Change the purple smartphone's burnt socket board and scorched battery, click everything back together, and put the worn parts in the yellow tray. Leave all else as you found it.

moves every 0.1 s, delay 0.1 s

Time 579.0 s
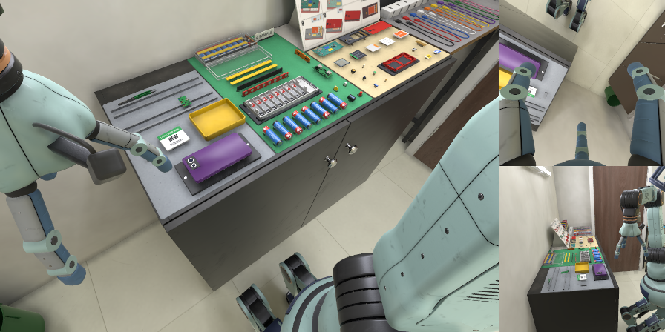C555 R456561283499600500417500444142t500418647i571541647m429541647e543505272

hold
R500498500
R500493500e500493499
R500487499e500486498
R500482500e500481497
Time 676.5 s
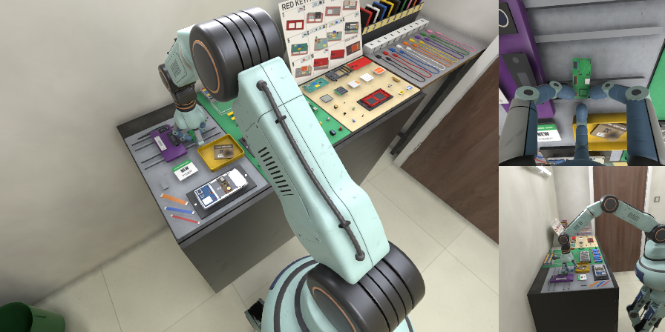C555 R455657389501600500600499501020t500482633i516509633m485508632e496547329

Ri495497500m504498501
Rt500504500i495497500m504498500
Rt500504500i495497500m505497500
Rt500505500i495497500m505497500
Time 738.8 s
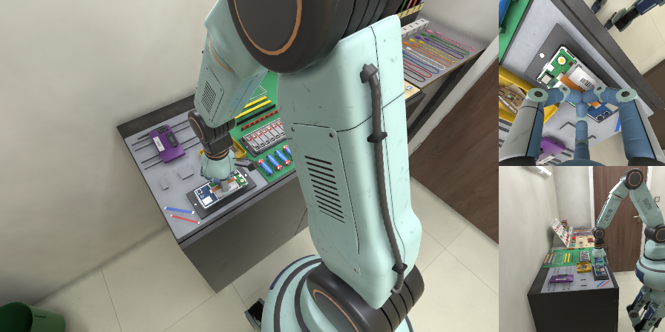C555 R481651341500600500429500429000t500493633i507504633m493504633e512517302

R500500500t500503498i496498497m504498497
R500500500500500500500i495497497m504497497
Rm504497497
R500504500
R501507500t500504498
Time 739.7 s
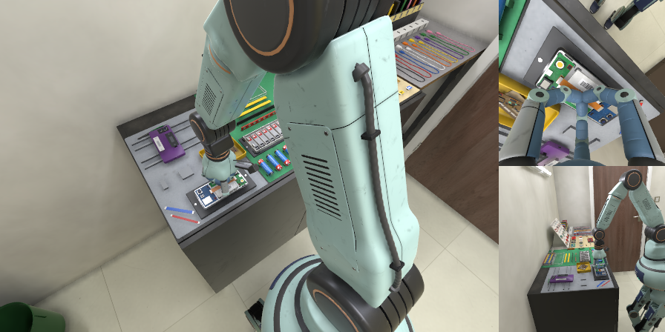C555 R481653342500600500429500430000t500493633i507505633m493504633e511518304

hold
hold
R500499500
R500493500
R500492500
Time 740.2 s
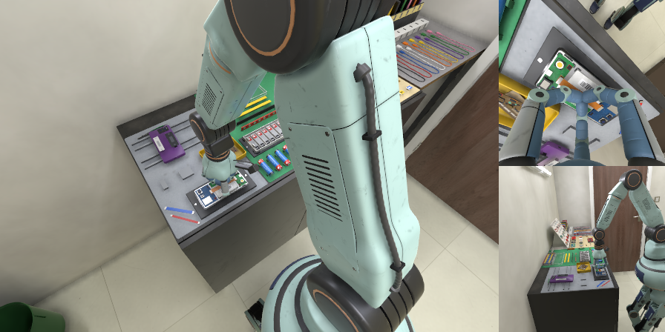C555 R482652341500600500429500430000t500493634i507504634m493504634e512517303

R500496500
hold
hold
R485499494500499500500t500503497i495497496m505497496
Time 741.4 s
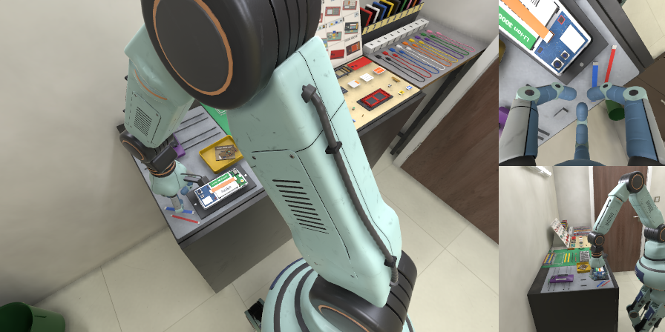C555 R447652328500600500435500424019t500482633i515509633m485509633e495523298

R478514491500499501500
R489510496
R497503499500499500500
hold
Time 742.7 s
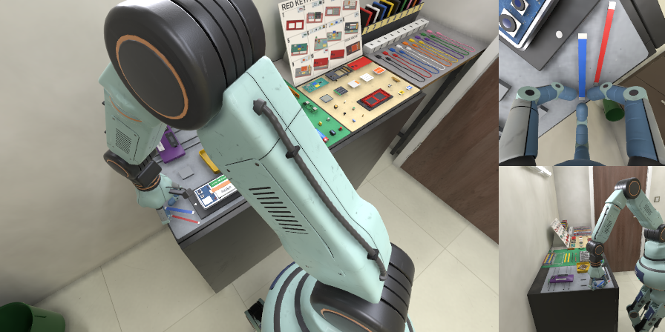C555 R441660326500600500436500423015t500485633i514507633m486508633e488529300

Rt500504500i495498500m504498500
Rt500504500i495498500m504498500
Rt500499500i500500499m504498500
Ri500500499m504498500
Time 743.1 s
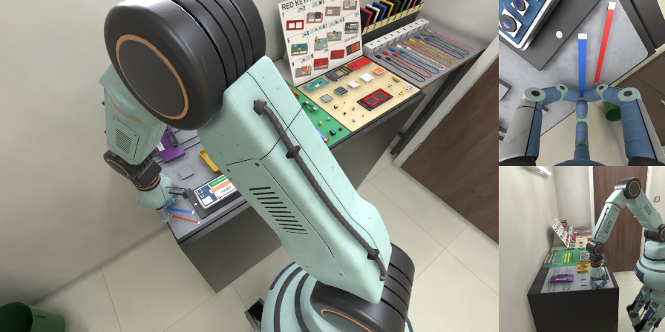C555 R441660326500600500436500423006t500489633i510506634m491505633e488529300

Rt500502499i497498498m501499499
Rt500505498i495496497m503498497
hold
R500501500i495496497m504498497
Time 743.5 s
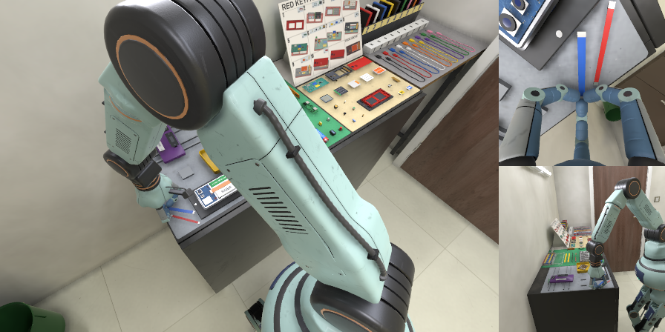C555 R441660326500600500436500423003t500490632i509506632m493504632e488529300

hold
hold
R500497500
R500493500
R500491500i496497497m503499497
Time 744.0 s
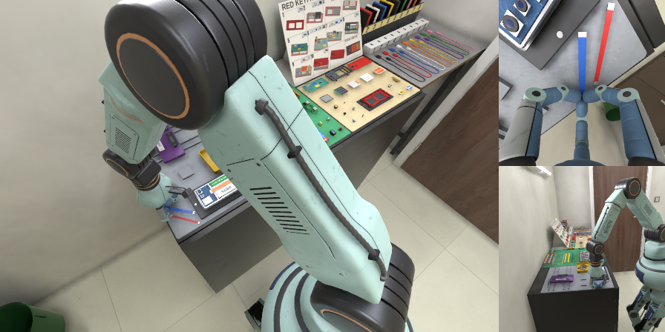C555 R441658326500600500436500423003t500490632i508505633m493504632e489528299

R500491500
R500494500
Rt500502499m503499498
Ri496498498
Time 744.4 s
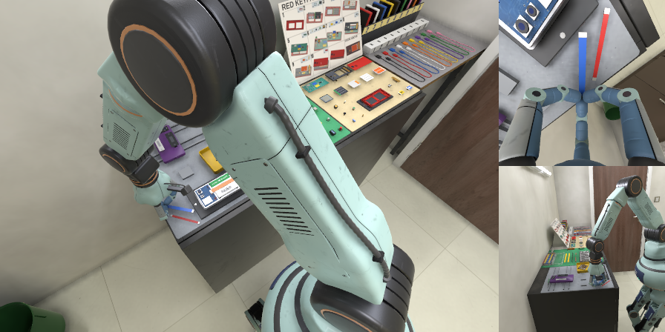C555 R441656326500600500436500423003t500490632i508506633m493504632e490527299

hold
R500498500
R503485502500498500500i496498497
R508474504500494500500
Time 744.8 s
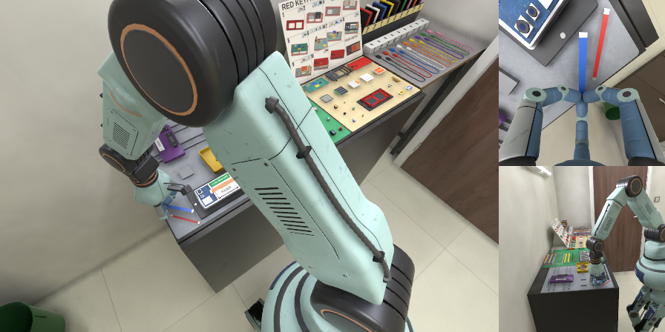C555 R441653326500600500437500422003t500490633i508506633m493504632e492525298

R520480509500484499500
R531493515500476499500
R536499518499473499500
R536499518499472498500i495497497
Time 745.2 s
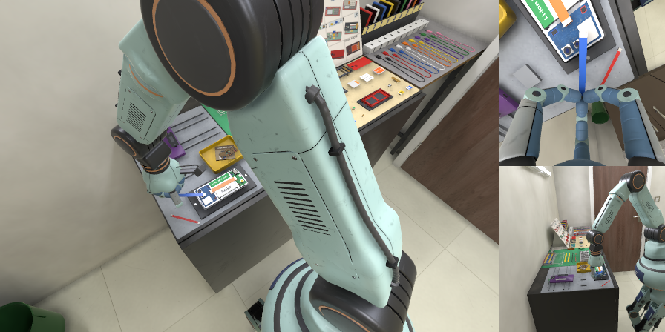C555 R453648332501600500464500407003t500490633i508506633m493504632e500520298

R536500518500471498500t500502498i495497496m504499497
R535501517500472498500i494497496
R528506513499479498500
R518511508500486499500
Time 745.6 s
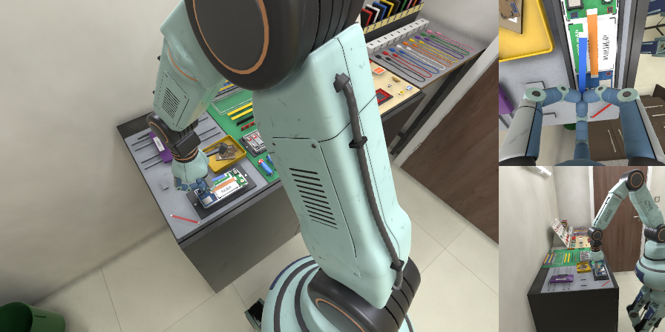C555 R468649339504600500502500400003t500490632i508506633m493504632e506519301

R508509504500493499500t500502499i495498497m504499498
R502503501500498499500t500501499i496498497m503500498
hold
hold
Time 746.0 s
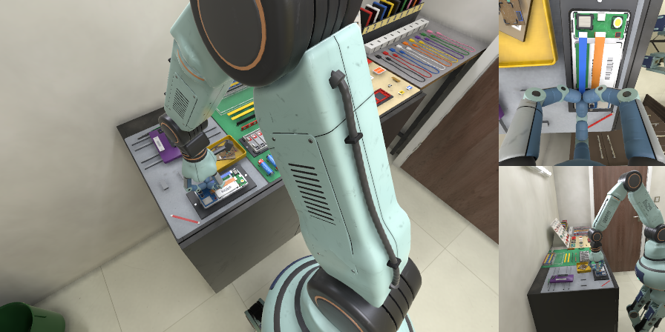C555 R470651340504600500509500400003t500490632i508506632m493504632e505520302

R500502500
R500504501501499500500
R501505501
R501504500
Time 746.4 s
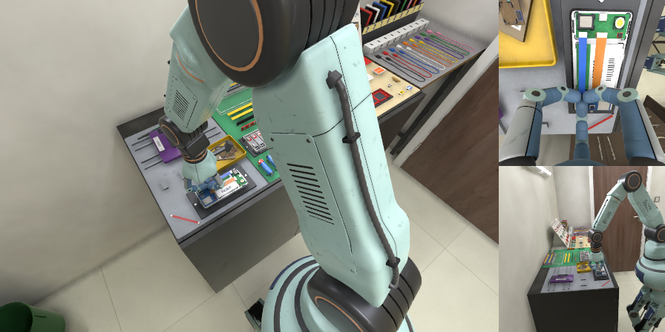C555 R470652340504600501509501400003t500490632i508506632m493504632e505520303

R500502500
R500501500500500501500
hold
hold
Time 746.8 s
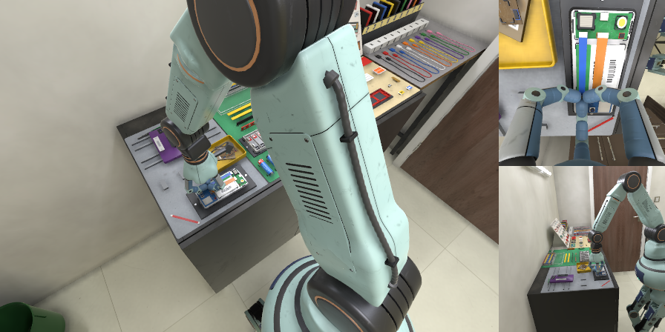C555 R470653340504600501509501400003t500490632i508506632m493504632e505520303

hold
Rt500501500i497498498m502500499
Ri499499499m501500500
R500501500t500499500i501501500m499501500
Rt500496500i503502500m497502500
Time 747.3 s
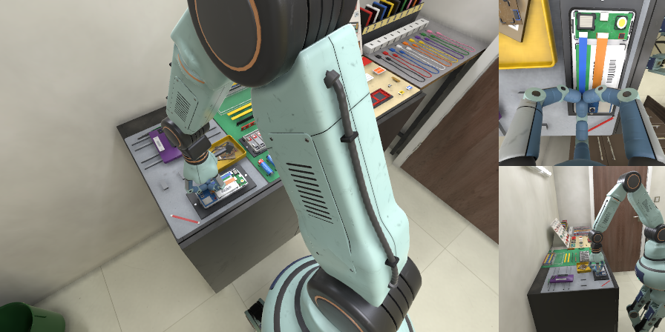C555 R470653340504600501509501400003t500490632i508506632m493504632e505520303

Rt500494500i505503500m495503500
Rt500493500i507503500m493504500
Rt500496500m494503500
Ri505502501m494503501
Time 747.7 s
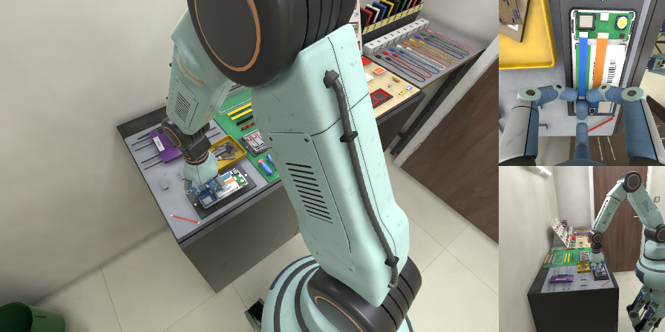C555 R470653340504600501509501400016t500483632i514508632m487508631e505520303

Ri502501501m495503502
hold
Rm496502502
hold
Rm496502503
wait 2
R499496500
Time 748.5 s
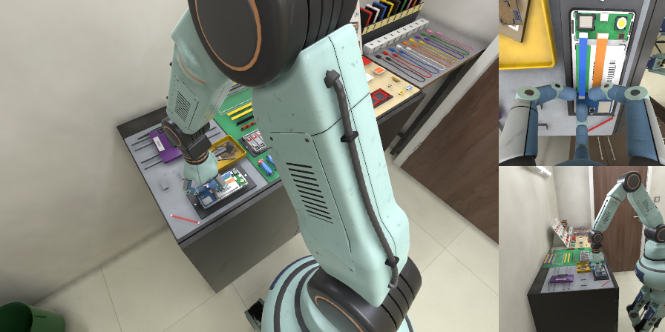C555 R470653340503600501509501400020t500482632i516509633m484509632e505520303

R500492500500502500500
R504494503501512500500i499500500m500500501
R508498505501523501500t500505500i496497500m505497499
R510499507500528501500m506497499
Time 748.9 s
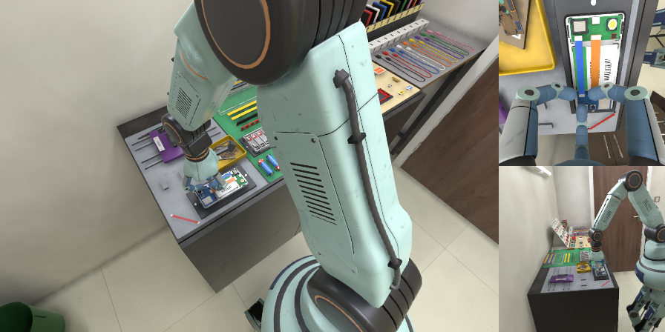C555 R472651341503600501492501400020t500483632i515509633m483510634e507519303

R510499507500530501500i496497500m506497499
R509500507500530501500t500504500i495498500m505497499
R509500507500529501500i495498500m505497500
R510500507500529501500t500504501i495498500m505497500
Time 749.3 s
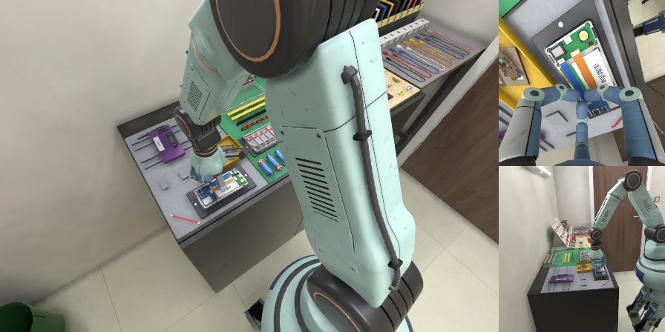C555 R477651345501600500444500417005t500489632i509505633m490506633e509519304

R509500506500526501500t500504501i495497500m505497500
R506500504500516501500t500505500i495497499m505497499
R502500501500506500500t500501499i499499499m502499499
Rt500503498i496497497m504498497
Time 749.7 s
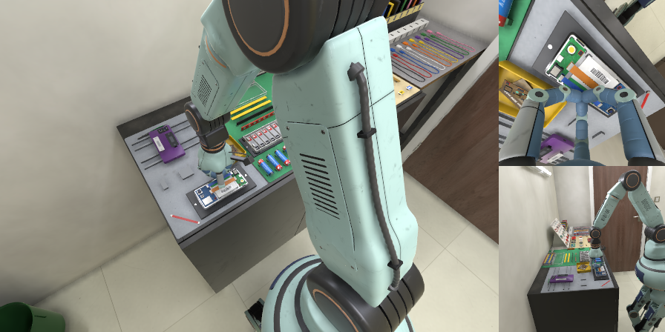C555 R479650346500600500428500430000t500492634i507504634m493504634e511518305

Rm505497497
hold
R500502500
R500504499
R500505499
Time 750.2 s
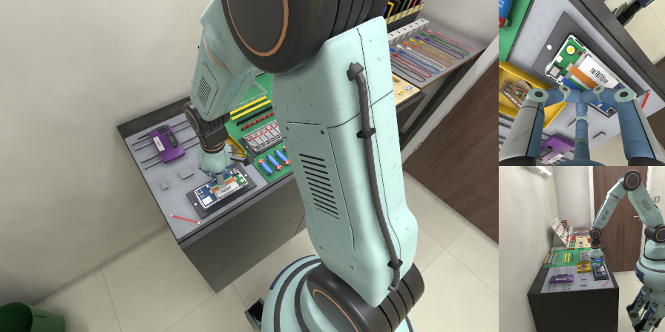C555 R479651346500600500428500430000t500492633i507504634m493503634e510519305

R500505499
R500506499
R500507499t500504497i495497496m505497496
Rt500505497i494496496m506497496
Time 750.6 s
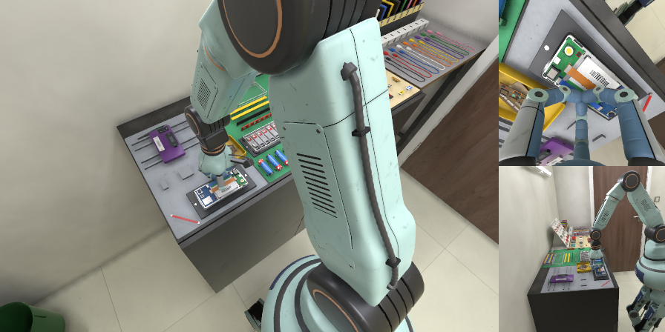C555 R478653346500600500428500430000t500492633i506504633m493503633e509519306

hold
hold
R500498500
R500492500
R500492500
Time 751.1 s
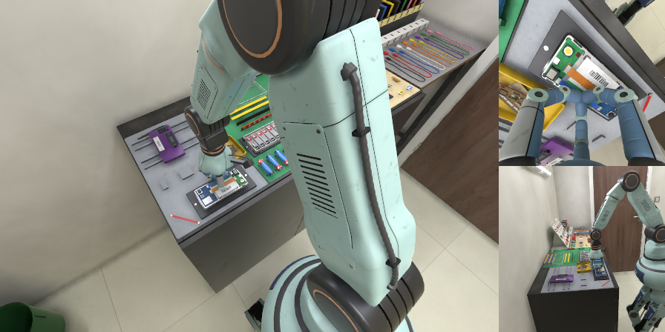C555 R479651345500600500428500430000t500492633i506504633m493503633e510519305

hold
hold
hold
R488499491t500503497i495497496m505498496
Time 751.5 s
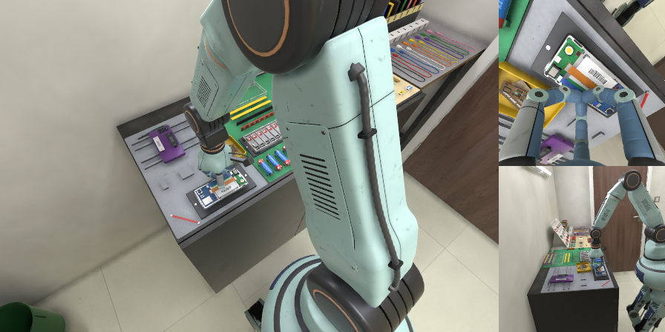C555 R479651345500600500428500430000t500492633i506504633m493503633e511518304

R476498481t500498499i501500498m500501498
R469499475t500493499i506503499m494504499
R466500473t500491500i508505500m493505500
R465500473
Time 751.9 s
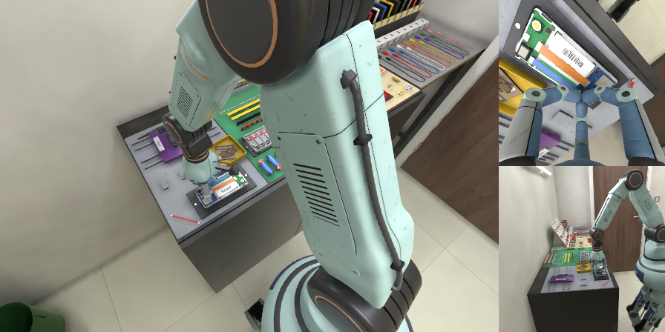C555 R466650335500600500428500430010t500486632i510506632m489506632e505518300

R465500473
R466505473i502501500m498501500
R469510474
R475513480
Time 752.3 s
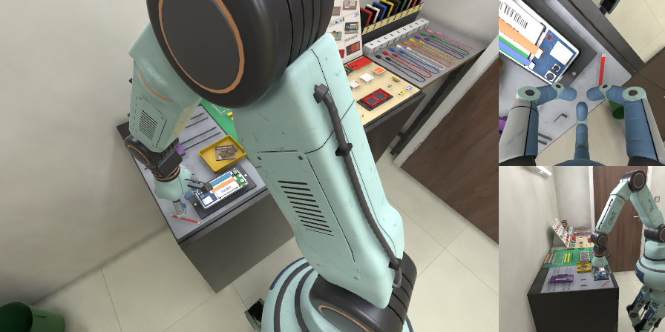C555 R451652324500600500428500430018t500483633i514509633m485508633e497521296

R483514486
R491509493
R497503498
hold
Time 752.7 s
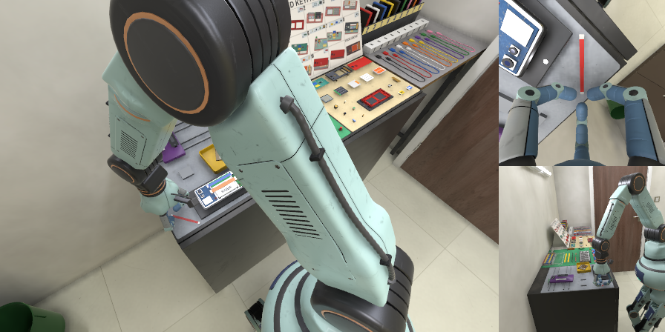C555 R446656320500600500428500430018t500483633i515509633m485509633e493524296

hold
R500508500
R499514500
R499511500
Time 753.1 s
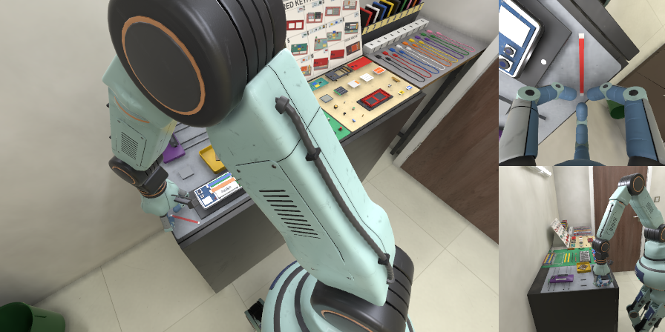C555 R446659320500600499428499430018t500483633i515509633m485509633e491526297

hold
R500501500
Rt500505500i496497500m504498500
hold
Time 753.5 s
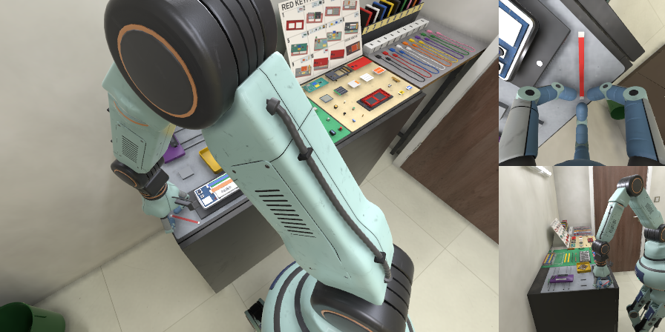C555 R446660320500600500428499430016t500484632i514508633m486508632e490526298

Rt500505500i496497500m504498500
Rt500504500i496498500m504498500
Rt500504500i496498500m504498500
Rt500504500i496498500m504498500
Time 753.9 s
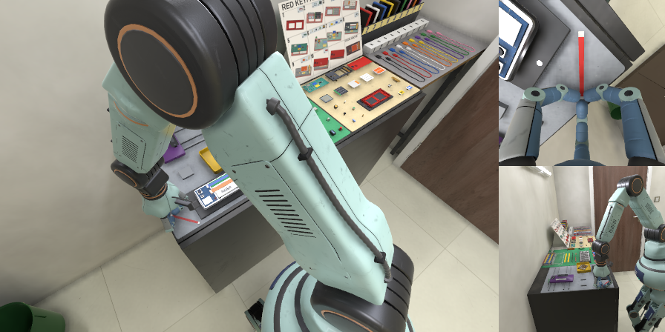C555 R446660320500600500428499430005t500490632i510505633m491506632e490526297

Rt500499500i499500500m504497500
Rm504497500
Rt500501499i498499499m501499499
Rt500504498i495497497m503498497
Rt500505498
Rm503498497
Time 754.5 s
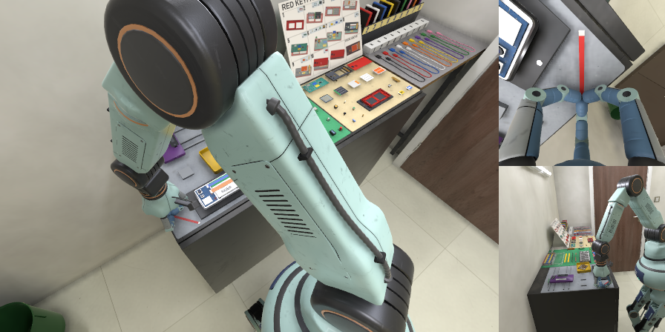C555 R446660320500600500428499430001t500491632i508505632m494504632e490526297

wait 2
R500497500
R500493500
R500490500
R500491500
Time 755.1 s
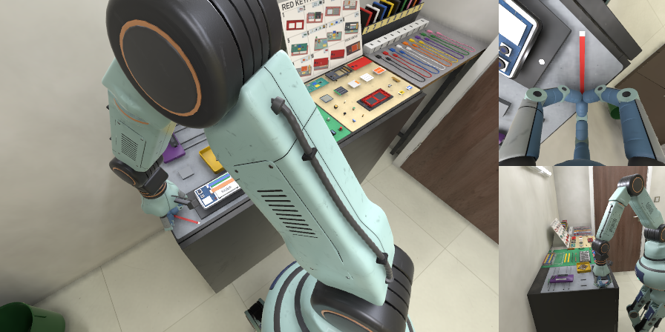C555 R446657320500600500428499430001t500491632i508505633m494504632e492525297

R500495500
R500498500
hold
hold
R509490503500492499500
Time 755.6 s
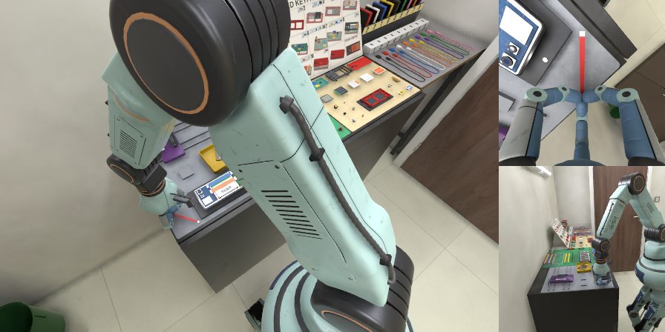C555 R446656320500600500428499430001t500491632i508505633m494504632e493524296

R519480507500483499500
R527480510500478499500
R530487511500476499500
R530494511500474498500
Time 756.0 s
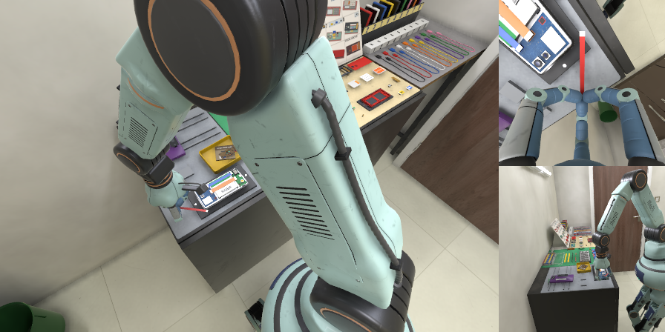C555 R454649323501600500449500414001t500491632i508505633m494504632e502518295

R531498511500474498500
R531502511499474498500
R530504511499474498500
R527506510500477498500i496496496m504499497
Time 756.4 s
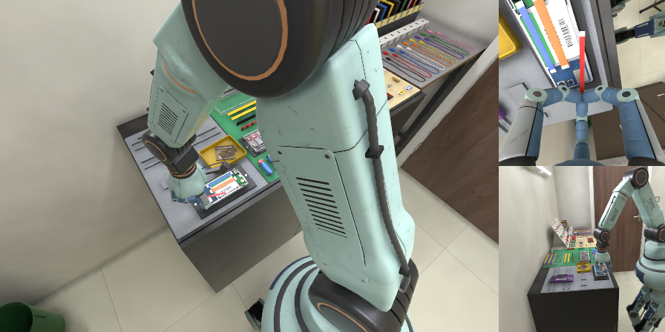C555 R468649328503600500486500401001t500491632i508505633m494504632e507516296

R522507507500482498500
R512505504500490499500
Rt500502498i496496497m503499498
Rt500502499i497497498m502500499
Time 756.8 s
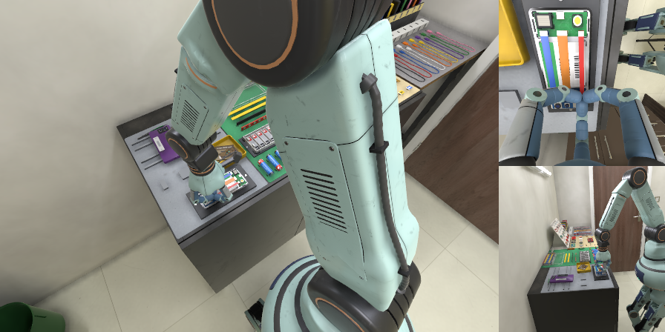C555 R476651331505600501508500400001t500491632i508505633m494504632e509516298

R499500500500500500500
hold
hold
R500504500
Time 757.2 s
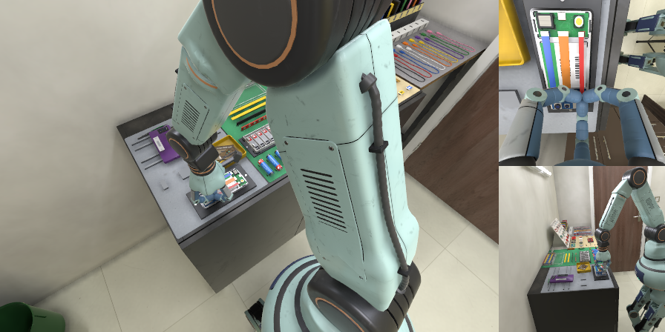C555 R476651331505600501508500400001t500491632i508505633m494504632e509516298

R500507500499501500500
R500506500
Rm502498498
Rm501499499
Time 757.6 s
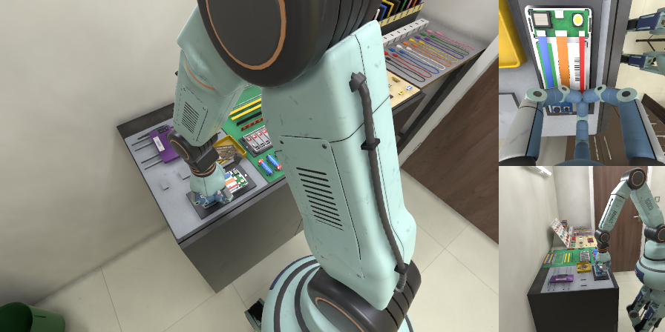C555 R476653331505600500507499400001t500491633i508505633m494504632e507517299

hold
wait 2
Rt500501499i498498498
Ri499499500m501500500
R500501500t500499500i501501500m499501500
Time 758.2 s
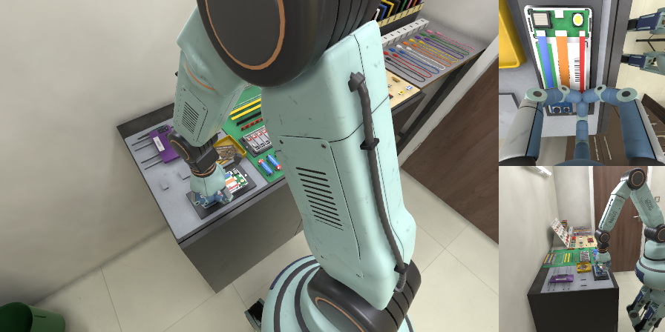C555 R476653331505600500507499400001t500491633i508505633m494504632e507517299

Rt500497500i503502500m497502500
Rt500494500i505503500m495503500
Rt500492500i507504500m492504500
Ri505503500
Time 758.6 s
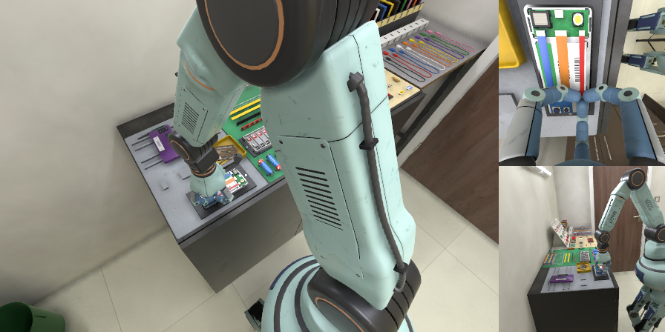C555 R476653331505600500507499400009t500487632i512507633m490506632e507517299

Rt500495501
Rt500496501m498501501
hold
Rt500496502
Rt500496502
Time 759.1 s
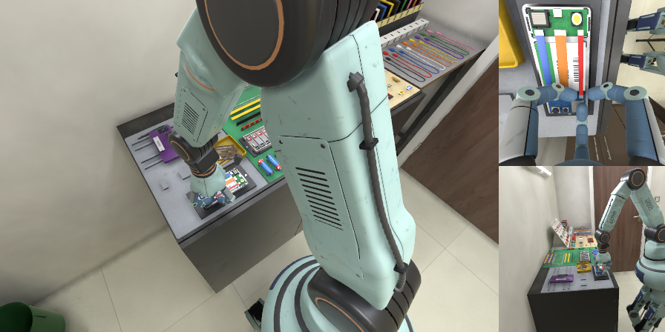C555 R476653330505600500507499400019t500483631i516509633m485509632e507517299

hold
Rt500495502m499500500
Rt500495503
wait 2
R500495502
R500491502500502500500t500495503
R504493504501512501500t500499501
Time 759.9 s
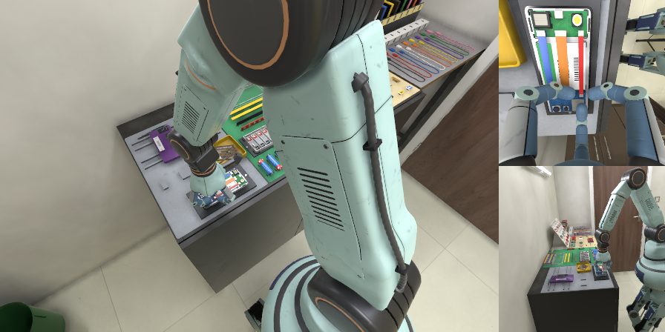C555 R476651331505600500506499400022t500479634i516509633m484509632e509516298

R508498506501523501500t500507499i496497500m504498500
R510500506501528501500
R510500506501528502500t500507499i495497500m504498500
R510500507501528502500t500505499i495498500m504498500
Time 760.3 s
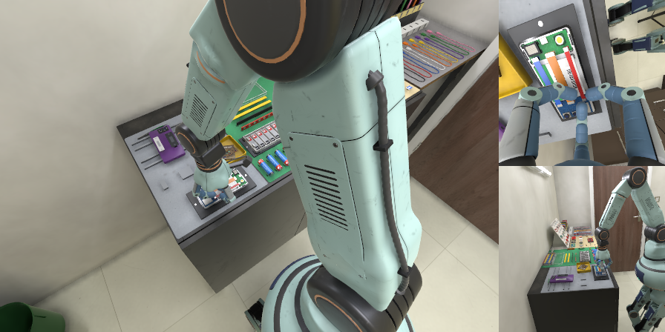C555 R480651333502600500468501405012t500486633i512506633m488507632e511515299

R510500507501528501500t500505499i495498500m504498500
R509500507500528501500t500505500i495497500m504498500
R509500506500526501500t500505500i495497500m504497500
R506500503500516501500t500505500i496497500m504497500
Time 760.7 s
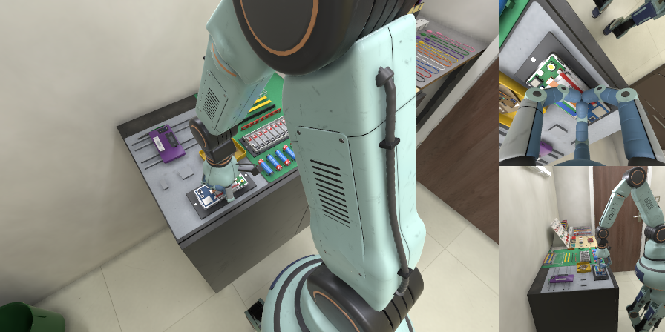C555 R484651336500600500432500427001t500492633i507504633m492505633e514515300

R502500501t500504500i497498499m505497500
Rt500503498i496498497m503498498
Rt500504497i494497496m504498497
Ri494496496
R500502500
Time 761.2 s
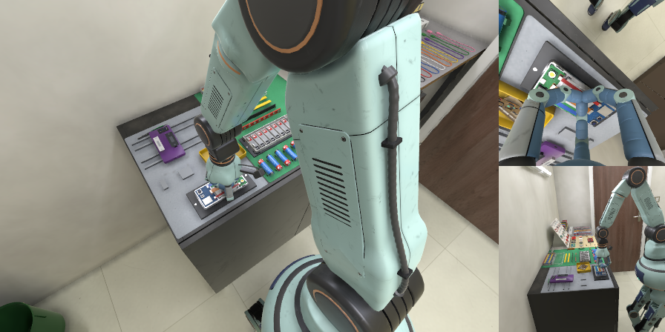C555 R485651337499600500429499430000t500493633i506504634m493504634e514515300

R500504500
R500505500
R501505500i495497496
R501505500
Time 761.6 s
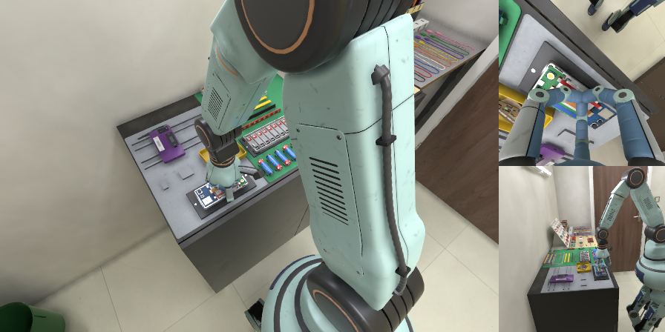C555 R485652337499600500429499430000t500493633i505504634m493504634e513516301

R500507500t500503498
R500506500i496497497
Rt500504497i494496496m506496496
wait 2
R500498500t500505498i493495496
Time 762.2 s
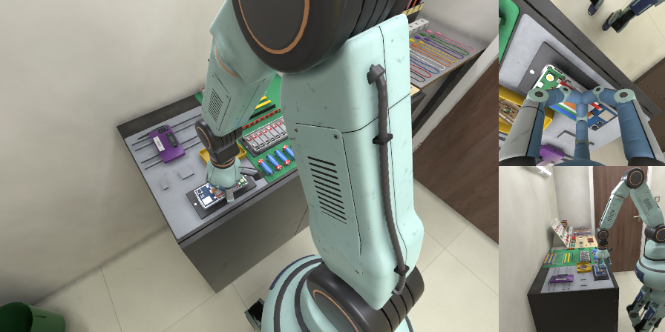C555 R485653337499600500429499430000t500493632i505504632m493504632e513516302

R500492500
R500492500
R500496500
hold
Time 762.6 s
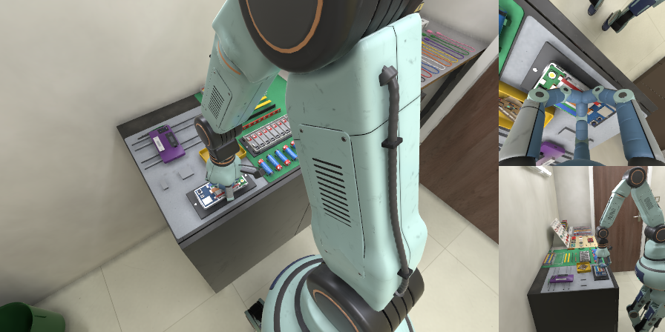C555 R485651337499600500429499430000t500493633i505504634m493504633e514515300

hold
R488500513500505499500
R475500526500510499500t500499498i499499497m501499497
R467500535500513500500t500489501i509504499m492505499
